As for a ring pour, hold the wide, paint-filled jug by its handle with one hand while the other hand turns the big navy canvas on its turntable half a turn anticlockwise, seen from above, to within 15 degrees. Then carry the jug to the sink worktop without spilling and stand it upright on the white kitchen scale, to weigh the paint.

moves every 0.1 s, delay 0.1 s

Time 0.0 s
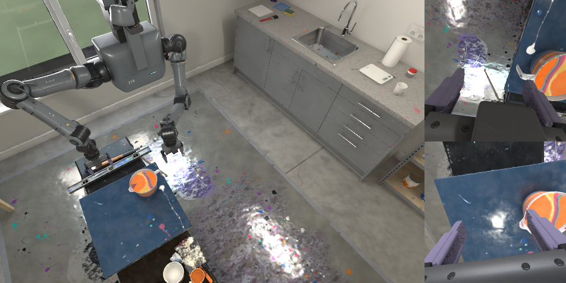C553 R353794419500600500581500559094e299676438 L445801446500600500419500441094e452776530

hold
B503500500
B511499500
B521497500
B532496500
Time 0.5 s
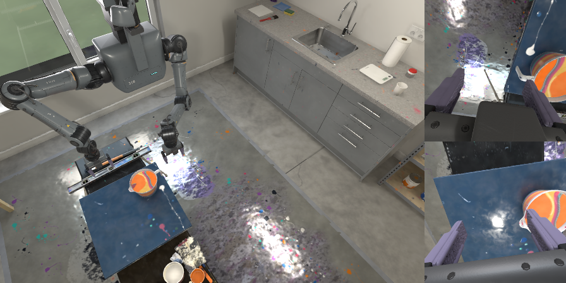C553 R354794417500600500581500559094e300676436 L447802444500600500419500441094e453776529

B541496500
B550495499
B556494499
B561493500
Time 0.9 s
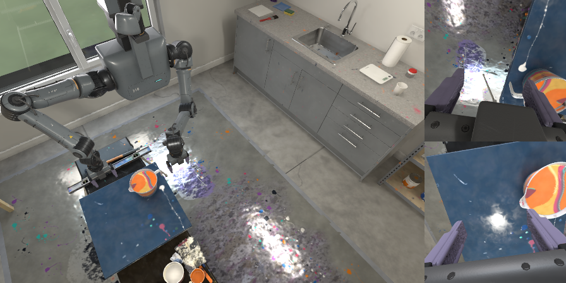C553 R364794400500600500581500559094e309676422 L456802427500600500419500441094e462776513

B564493500
B566492499
B565492499
B563493500
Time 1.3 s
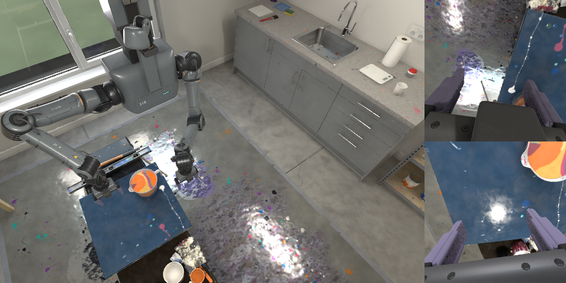C553 R378794375500600500581500558094e322676397 L470801401500600500419500442094e476776489

B559494500
B554494500
B547495499
B539496499
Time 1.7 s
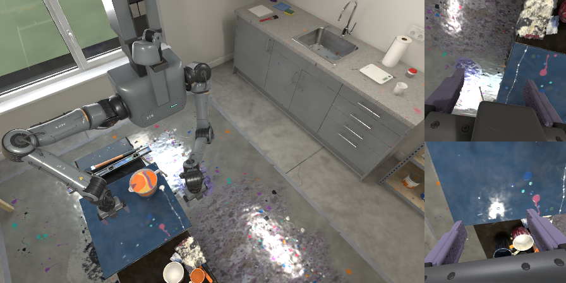C553 R390794353500600500581500558094e335676374 L483801379500600500419500442094e489775466

B529497500
B519498500
B508499500
hold
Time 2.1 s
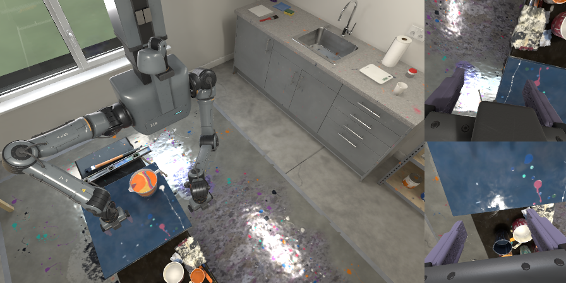C553 R396794342500600500581500558094e342676362 L489801368500600500419500442094e495775454

hold
hold
hold
hold
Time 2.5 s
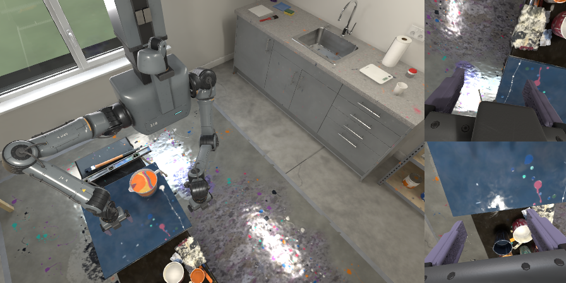C553 R396794343500600500581500558094e342676362 L488801369500600500419500442094e495776453

hold
R500499500 L500499500
R500494500e500494500 L500494500e500494500
R500486500e500485500 L500486500e500485500
R500478499e500479500 L500478499e500479500
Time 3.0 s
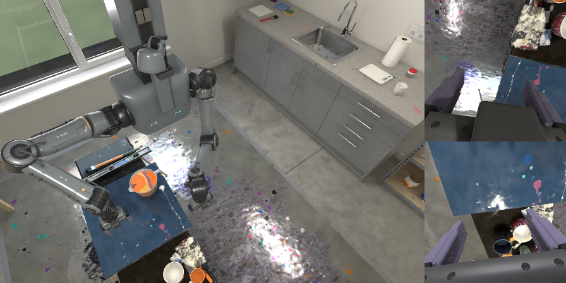C553 R396792343500600500581500558094e342675362 L488799369500600500419500442094e496775453

R500474500e499477502 L500474500e501478499
R500476501e499478502 L500476500e501479499
R500479500e499480501 L500479500e500480499
R500480500e500480500 L500480500e500480500
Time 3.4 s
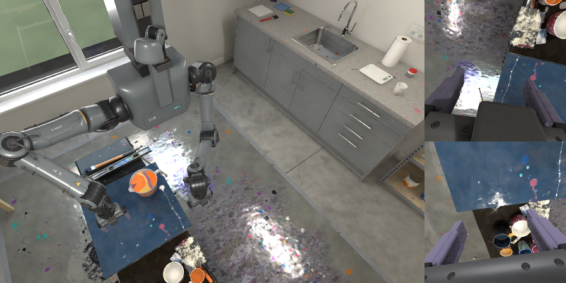C553 R396781343500600500581500558094e342666363 L488789369500600500419500442094e496765453

R500480500e500480500 L500480500e500480500
R500481500e500480500 L500481500e500480501
R500485500e502482498 L500485500e499481502
R500492500e502488497 L500492500e499486502
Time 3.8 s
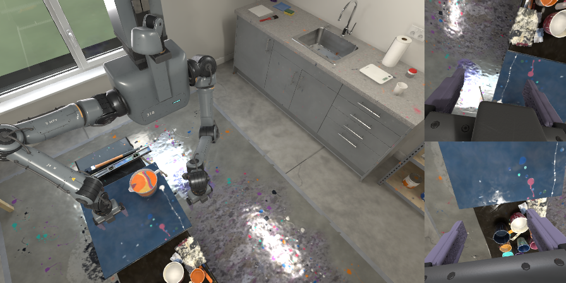C553 R396772343500600500581500558094e342657363 L488780369500600500419500442094e496756453

hold
hold
hold
L500499500
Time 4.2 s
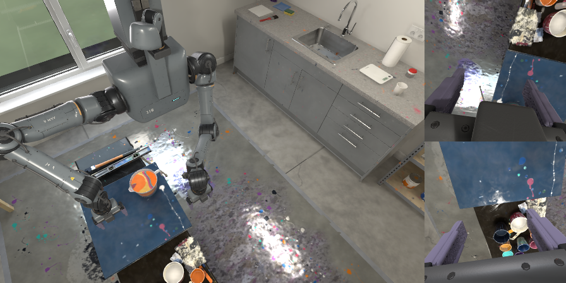C553 R396771343500600500581500558094e342654362 L488779369500600500419500442094e496753453

hold
R497502502500499500500 L500501500499501499500
R492504505500498500500 L499503500497502498500
R483509511501497501500 L497508503493503496500
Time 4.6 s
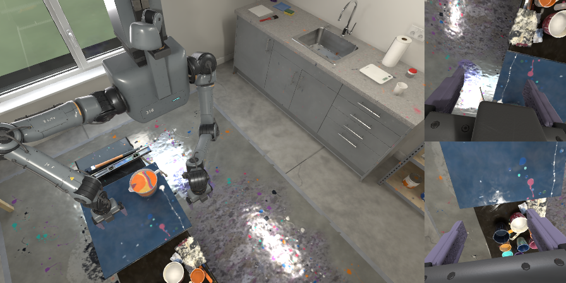C553 R395772343500600500581500559094e342654362 L488779369501600499418500443094e496753454

R475515518502495501500 L495512506489506493500
R467521524502492502500e484505512 L486516515489511493500
R460524528502491502500e490497511 L475518526491517495500
R456525529502490502500e493493510 L468519534494520498500
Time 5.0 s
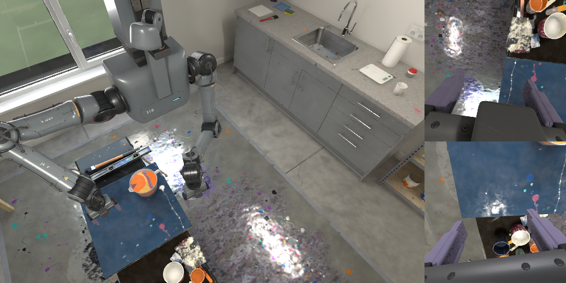C553 R383779352498600502575500567094e335657366 L484785374509598484411500454094e499758463

R456525530502490503500e496494506 L465518538498520500500
R456526531503490503500e499497502 L465517539500520500500
R456525530503490503500 L465516539500520500500
R455526530502491503500 L464516540501520500500
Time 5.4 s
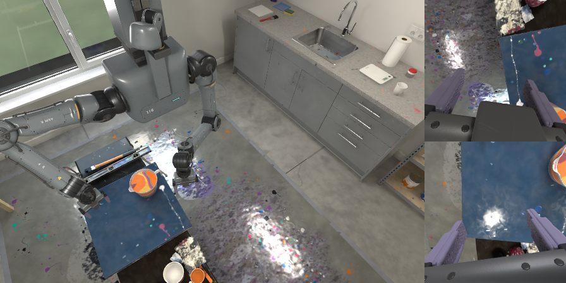C553 R363791365494600506564500577094e333655369 L468793390504597478401500483094e499764480

R456526530502491503500 L464516540501520500500
R456525529502490503500 L464516539500520500500
R456525529501490503500 L464517540501521500500
R456526530501490503500 L465517539501520501500
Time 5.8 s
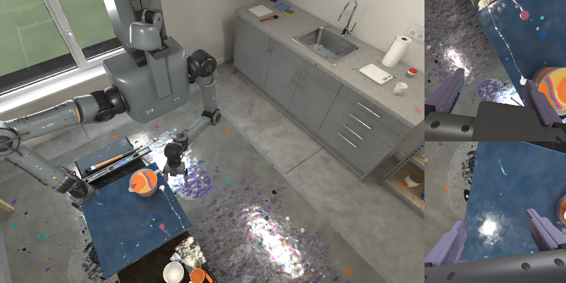C553 R343802377488599507552500586094e331659369 L452800407498598478401501514094e499766494

R456525530502490503500 L465516539500520501500
R456525529502490503500 L465516540500520500500
R457525528501490503500 L465516539501520500500
R457525528501491503500 L466516538501520500500
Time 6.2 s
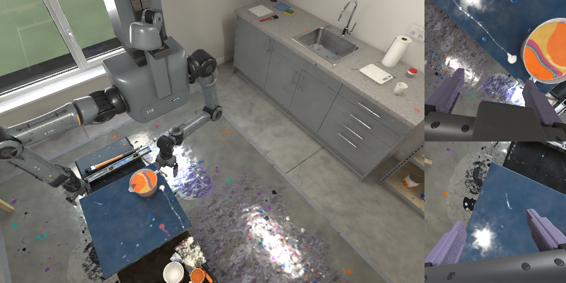C553 R324814390483598507538500593094e327669370 L436807425491598480410500543094e500766502

R459524528501491503500 L467515537500519500500
R465520524500492502500 L473513531500516500500
R472516519500494502500 L478510525501512500500
R480511513500496502500 L484507518501509500500
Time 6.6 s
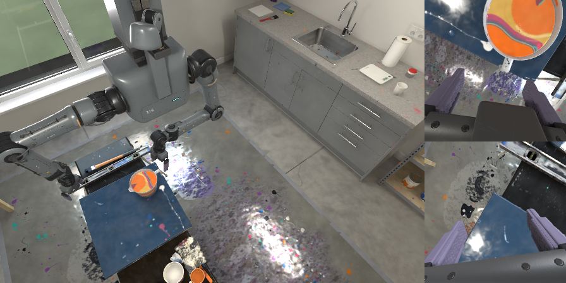C553 R307823401478597506526500597094e322681375 L423813439487598484424501566094e502765503

R488507508500497501500 L490504511500505501500
R494504504 L496502505500503501500
hold
hold
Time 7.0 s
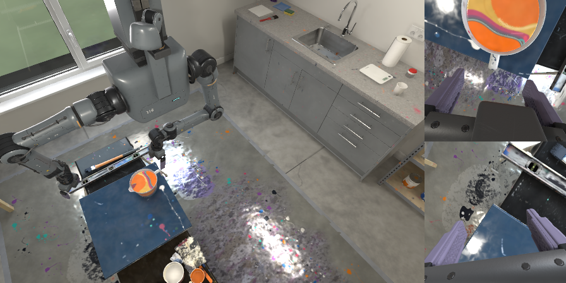C553 R302826404477597505522500598094e320686378 L419815444485598485430500571094e501765503

hold
R501505499 L500505499499500501493
R500513499 L499513499498500502474
R501524498 L499525498496500504500
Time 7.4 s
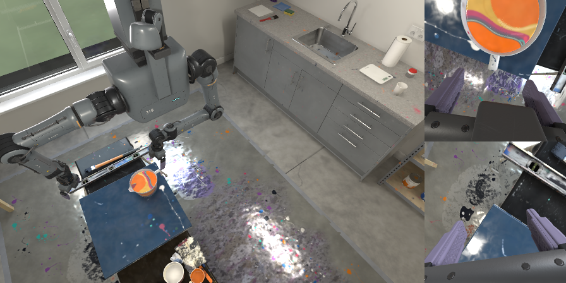C553 R302828404477597505522500598094e320686378 L419817443484597484430500571094e502765504

R500534498 L498534496494500506463
R501540497500499500500 L497538494494500506500
R500541497 L495538493496500504488
R499537498 L492535492498500502500
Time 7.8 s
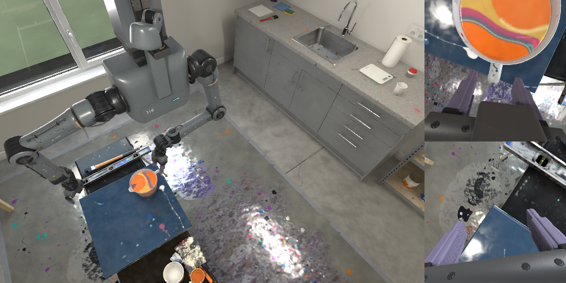C553 R302843403477597505521500598094e318698384 L418832441477595477430500571052e505765503

R500532499500500501500 L491532492
R501527500 L492526492
R500523500 L494520494
R500517500 L496514496
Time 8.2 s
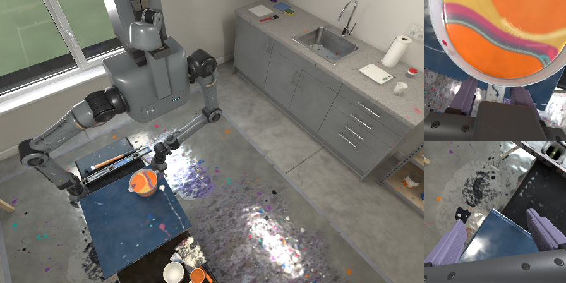C553 R302857403476597505521500598094e319712391 L414845438476594476430500571052e500766500

R500511500 L497510497
R500505500 L499505498
hold
hold
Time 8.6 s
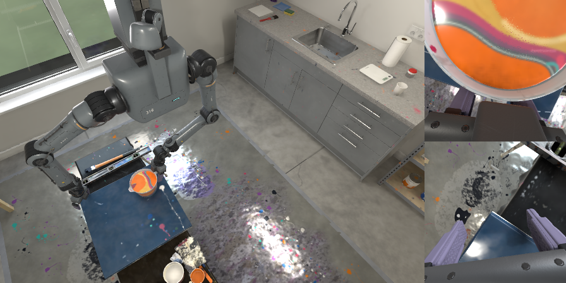C553 R302861403476597505521500598094e320718394 L413848437476594476430500571052e497766498

L500500500
L500500500500500500460
L500500500500500501460
L500500500500500501460
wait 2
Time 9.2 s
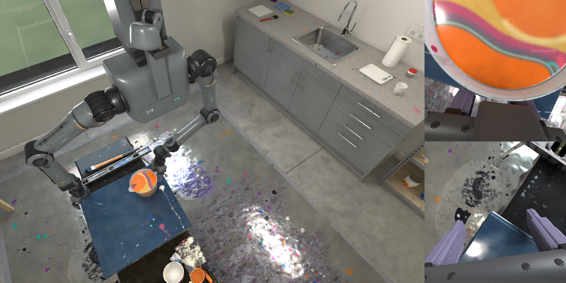C553 R302861403476597505521500598094e320718394 L413848437475594476430500571049e497766499

L500500500500500499460
hold
L500500500500500500500
hold
L500499500
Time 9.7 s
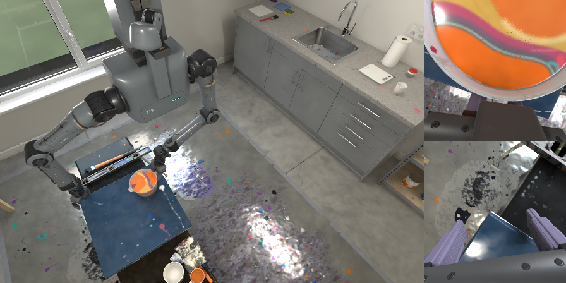C553 R302861403476597505521500598094e320718394 L413848437476594476430500572025e497766498

L500497500499500501500
L500493499498500502500
L499487499497500503500
L499481499
L496473497
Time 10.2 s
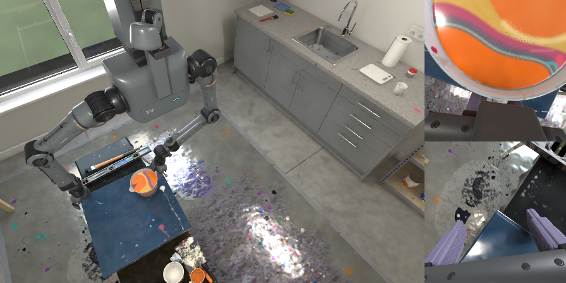C553 R302861403476597505521500598094e320718394 L414847437476594476430500571025e498766499

L497463497
L498460498496500504500
L498460498
L498462499
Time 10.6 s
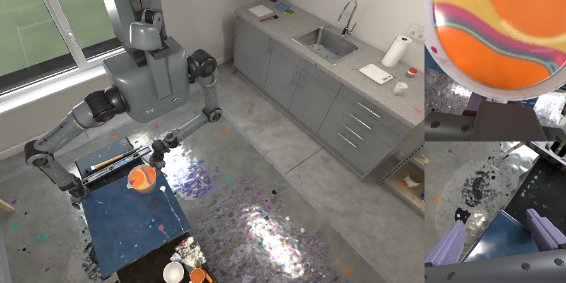C553 R302861403476597505521500598094e320718393 L414834437475594476430500571025e500766501

L498462498
L498463498
L498467498
L498472499
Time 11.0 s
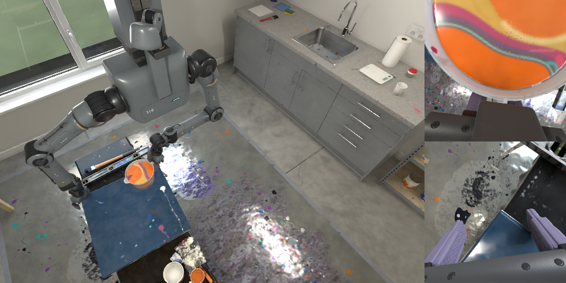C553 R302861403476597505521500598094e320718394 L414820437476594476430500571025e502765501

L498478499
L498483498
L498489498
L499492498
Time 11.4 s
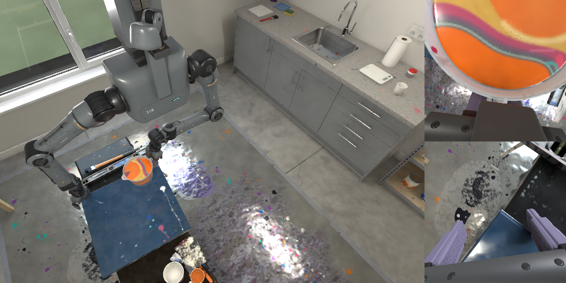C553 R302861403476597505521500598094e320718394 L413812437475594476430500572025e502765501

L499494499
hold
hold
hold
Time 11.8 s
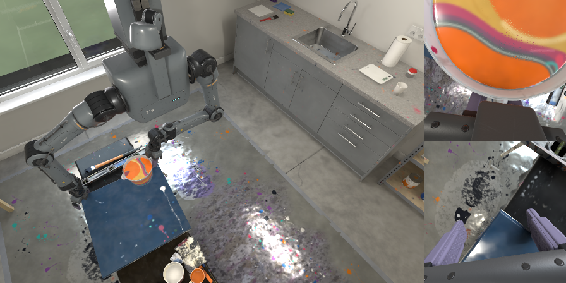C553 R302861403476597505521500598094e320718394 L413811437475594476430500572025e502765501

R499500496500499500500
R498500490500497500500
R496500481500494500500 L499496499498500503500
R496500474500491500500
R496500465500488500500
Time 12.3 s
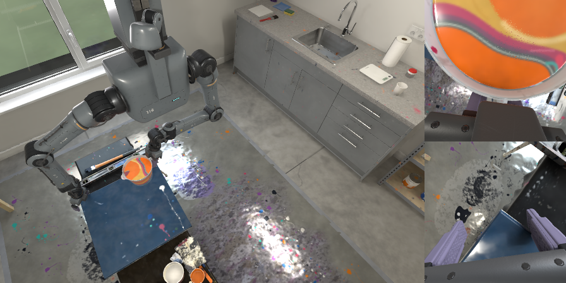C553 R301861399476597504516500599094e321718393 L413811437475594476430500572025e501766501

R497500457500486500500 L501495498497500502500
R499500449500484500500
R502500446500482500500
R507499445499481500500 L499496499
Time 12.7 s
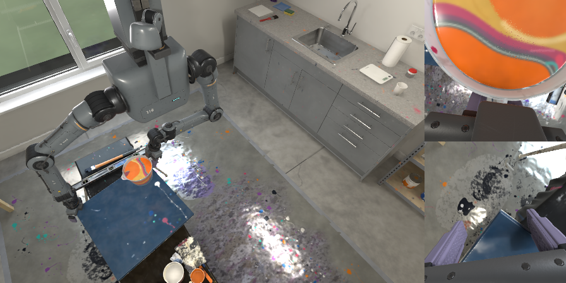C553 R300861380476597499495500600094e323718389 L413811437476594477430500572025e501766501

R511499446500481500500
R514500446500481500500
R518500447500481500500
R522500449500481500500
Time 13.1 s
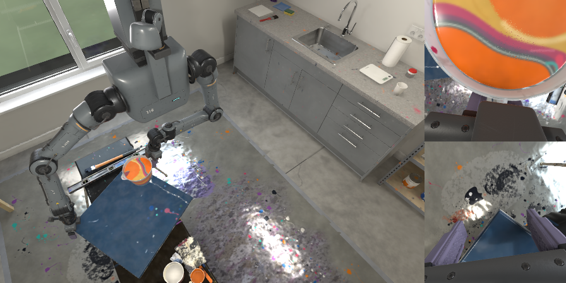C553 R305861356477597492466500594094e328721384 L413811437476594477430500572025e501766501

R526500450499482500500
R529500453499482500500
R532500455500481500500
R535499457500481500500
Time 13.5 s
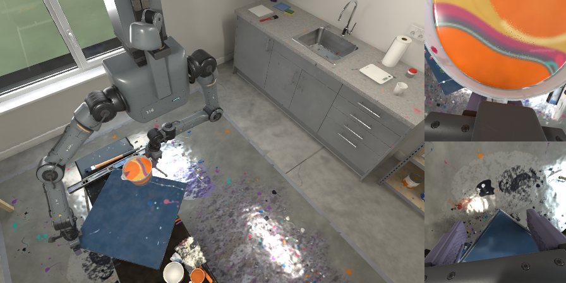C553 R317861335481597486441500581094e336726378 L413811437476594477430500572025e501766501

R538499460500481500500
R541500464500481500500
R544500466499482500500
R546500469499482500500
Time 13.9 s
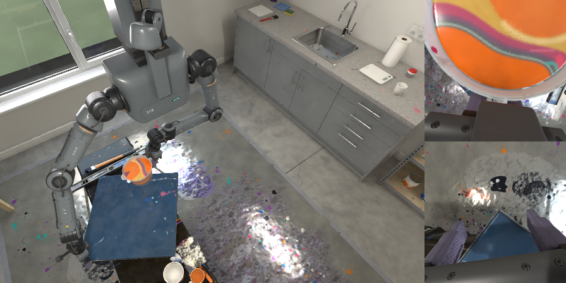C553 R334861317486597481420500560094e347730372 L413811437476594477430500572025e501766501

R548500473500481500500
R550500476500481500500
R551500480500482500500
R553500484500481500500
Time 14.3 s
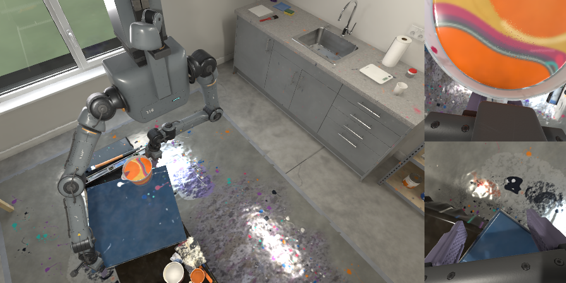C553 R355861305492597477406500535094e359734367 L413811437476594477430500572025e501766501

R554500488500481500500
R555500492500482500500
R555500496500482500500
R555500500500481500500
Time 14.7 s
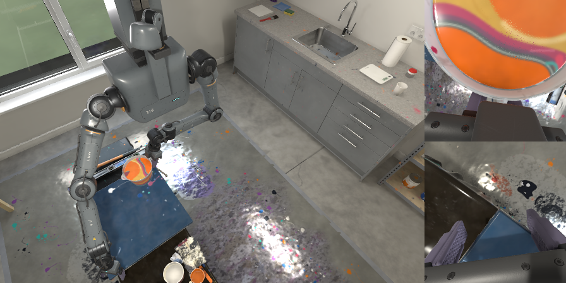C553 R379861300498597476400500507094e371735364 L413811437476594477430500572025e501766501

R554500503499481500500
R554499507499481500500
R554499512500481500500
R552500516500482500500
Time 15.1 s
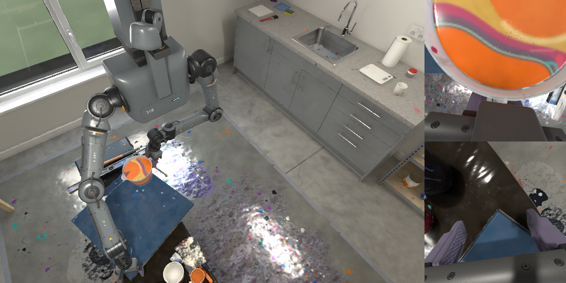C553 R403861302505597476403500478094e380735362 L413811437476594477430500572025e501766501

R552500519500482500500
R549500523500481500500
R548500526501481499500e516497497
R545500531501481500500
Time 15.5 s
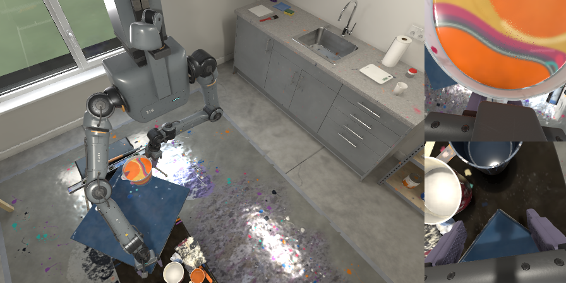C553 R426861311512597478413500451094e386735361 L413811437476594477430500572025e501766501

R544500533500482500500
R541500537500481500500
R538500539500481500500
R536500542500481500500
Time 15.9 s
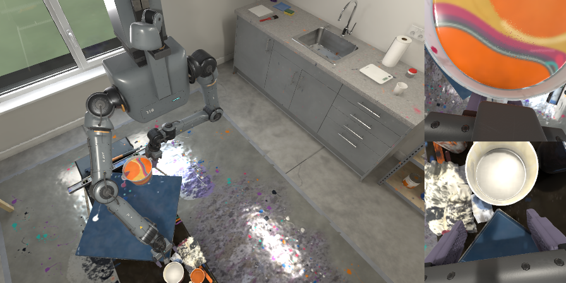C553 R445861326517597483431500428094e393734360 L413811437476594477430500572025e501766501

R532500544500482500500
R527500544500483500500
R523500542500483500500
R518499538500485500500
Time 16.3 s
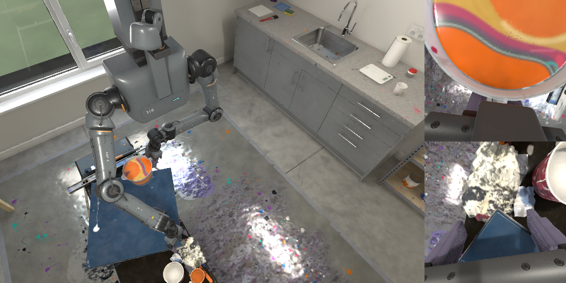C553 R459861345521597488453500412094e398735361 L413811437476594477430500572025e501766501

R513499532500488500500
R509500526501491500500
R507501521501493500500
R504500513500495500500
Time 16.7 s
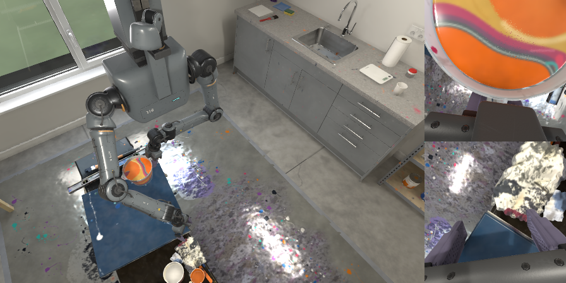C553 R466861360523597493471500404094e401735362 L413811437476594477430500572025e501766501

R502499508500497500500
R500494503
R500488501
R500477499
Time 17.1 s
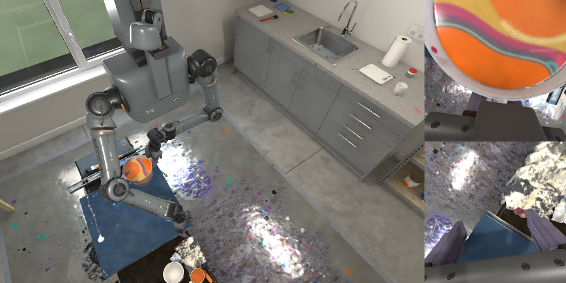C553 R467860365523597494476500403094e402735362 L413811437476594477430500572025e501766501

R499467499
R500460499
R500458499e488475483
R500463499
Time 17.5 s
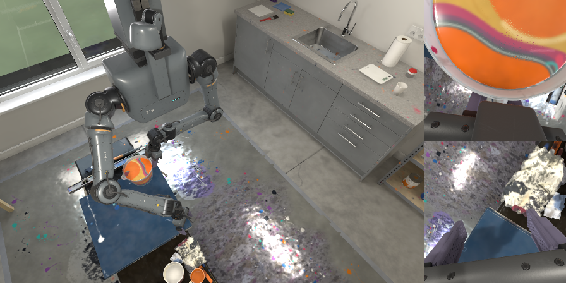C553 R467847365523597494476500403094e396727356 L413811437476594477430500572025e501766501

R500470499
R500480501
R499488500
R500495500
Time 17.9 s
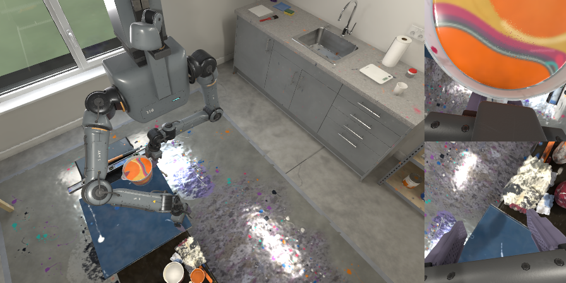C553 R467833364523597494476500403094e393720351 L413811437476594477430500572025e501766501

hold
R500500500
hold
hold
hold
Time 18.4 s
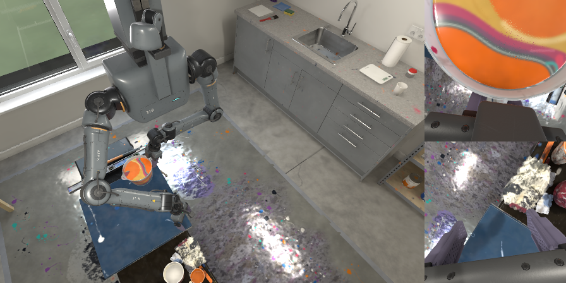C553 R467832365523597494476500403094e392719351 L413811437476594477430500572025e501766501

B500501500
B501504501
B504509503
B507513504
B509518505
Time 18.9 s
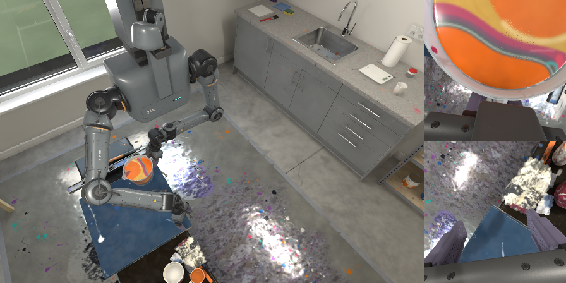C553 R469832365523597494476500403094e395719351 L415811438476594477430500571025e503766502

B510522507
L500496499496500504500 B512526508
B514530509
L500495498496500504500 B516535510
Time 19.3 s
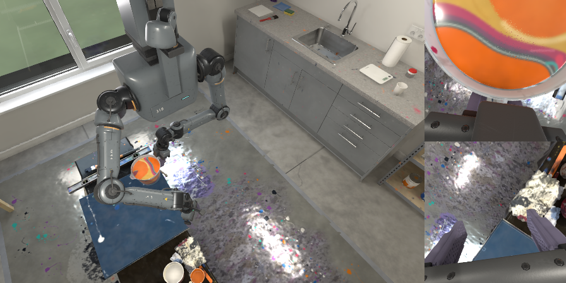C553 R481832368523597495478500402094e407719352 L426811439476594476429500570025e512766505

L500495499 B517539512
L500495500496500504500 B519542513
B521545513
B523549514
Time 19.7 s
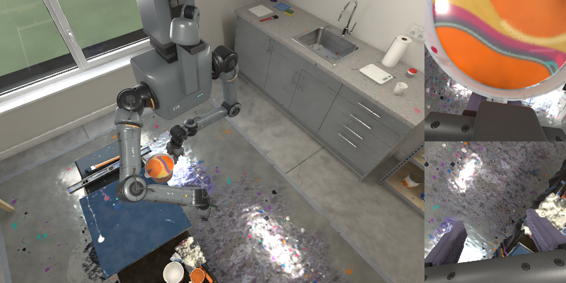C553 R503832373524597496482500402094e429719355 L445811443476594474426500567025e530766512

B524552516
B524554517
L500496499496500504500 B525557517
B527559517
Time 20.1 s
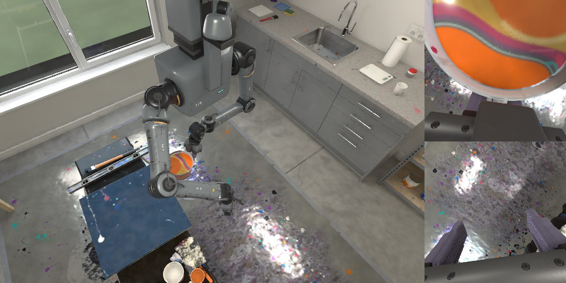C553 R532832382524597497486500401094e459719360 L471811448478593473423500564025e553766521

B528562518
B529563519
B529564519
B530565520
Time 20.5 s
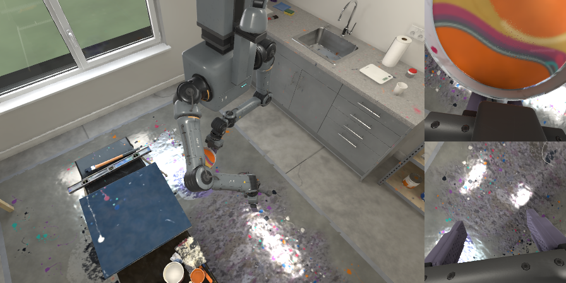C553 R566832393524597498492500400094e494719368 L501811456478593471419500559025e579765535

B530566520
B530567520
B530568520
B530568520
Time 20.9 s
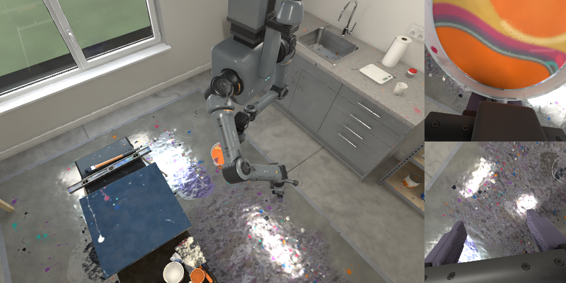C553 R602832408524597499498500400094e532719378 L534811467480593469416500554025e606765550

B530567520
B530566520
B529565519
B529564519
